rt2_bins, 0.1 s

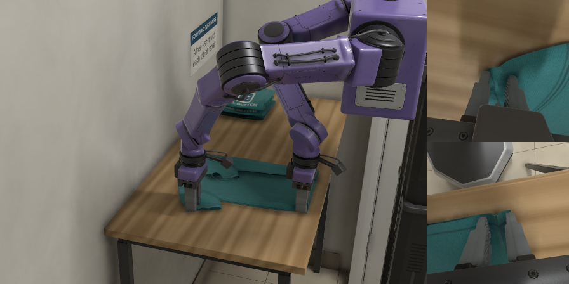R 198 134 14, 0 -1 -100, 7 100 -1, 23. L 479 196 15, 0 0 -100, -7 -100 0, 24. Base. Camera 144 1451 842, 20 -87 -45, -97 -22 1

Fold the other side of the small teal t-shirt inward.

0 128 127 128 128 128 128 200 128 127 128 128 129 128 202 128 128 128
